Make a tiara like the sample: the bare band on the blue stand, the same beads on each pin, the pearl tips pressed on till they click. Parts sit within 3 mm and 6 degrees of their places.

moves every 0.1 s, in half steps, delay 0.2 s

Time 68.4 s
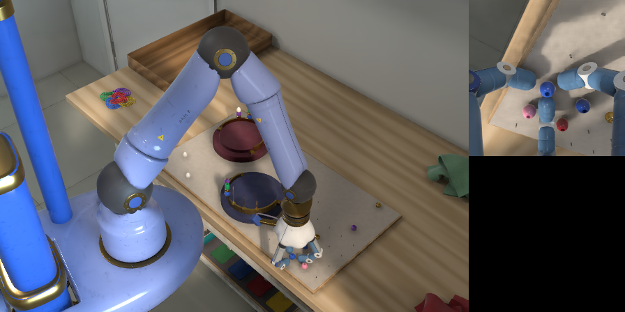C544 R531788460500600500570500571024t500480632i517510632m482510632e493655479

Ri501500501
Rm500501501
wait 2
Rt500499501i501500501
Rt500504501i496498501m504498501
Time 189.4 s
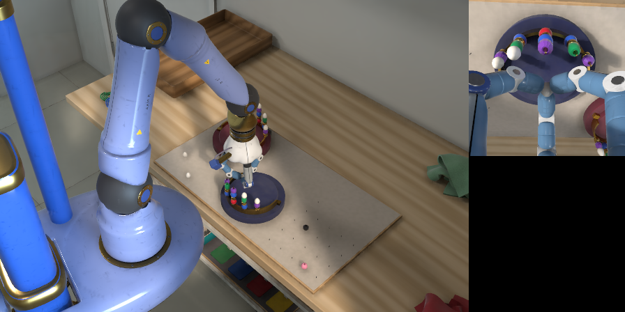C544 R501762501500600501474499597008t500488632i510506632m489506631e458636472

R494498494499502502500
hold
R502500501499500502500
hold
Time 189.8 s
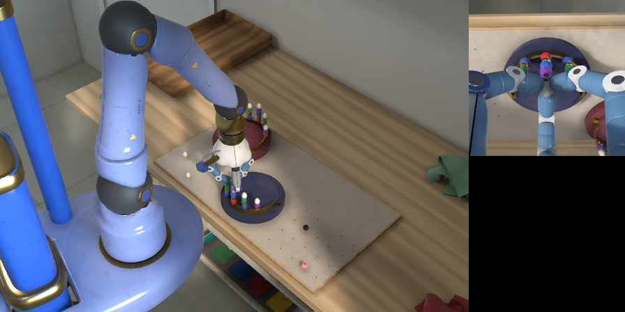C544 R496760496500600500478500598008t500488632i510506631m490506631e454635466

hold
R500508500t500505496i493496495m506496496
R500516500t500507495i490495493m509495494
R502516501
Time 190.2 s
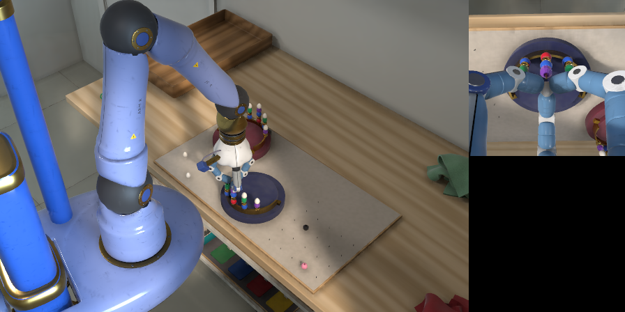C544 R496760496499600500478500598008t500488632i510506631m490506631e454635466

R500510500m509495494
R500510500
R500512500
R500514500
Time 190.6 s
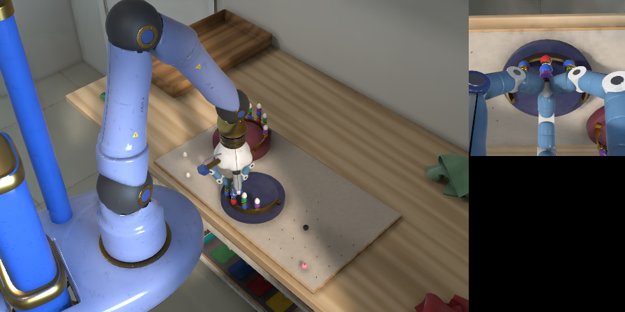C544 R496763496499600500478500598007t500489631i510506631m490506631e456635469

R500514500
R500512500
hold
R500502500
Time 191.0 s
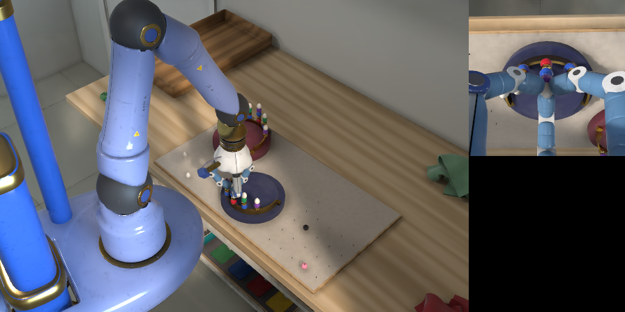C544 R496765496499600500478500598007t500489630i509506631m489505631e457636471

R500500500
R500498500
R500496500
R500496500
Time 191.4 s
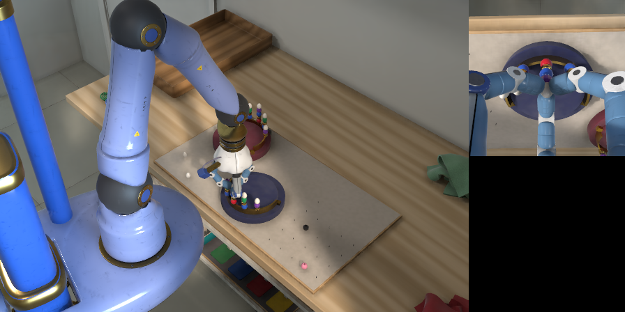C544 R496765496499600500478500598007t500489631i509506631m489505631e457636471

hold
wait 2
Rt500503498i496497497m505497497
Rt500500501i499500500m501500500
R500500500t500499500i501500500m499500500
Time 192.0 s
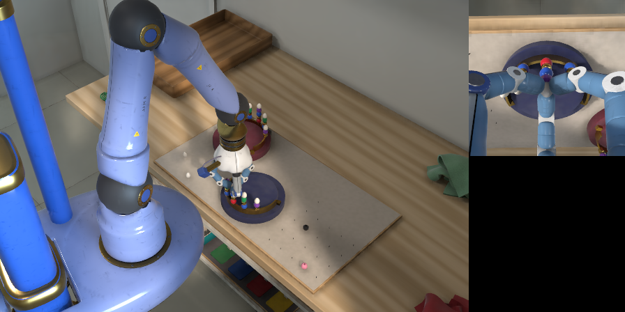C544 R496765496499600500478500598007t500489631i509506631m489505631e457636471

Rt500498500i501501500m499501500
Rt500498499i502501499m498501499
Rt500497499i502501499m498501499
Rt500494500i505503500m495503500
Rt500495501i505503501m495503501
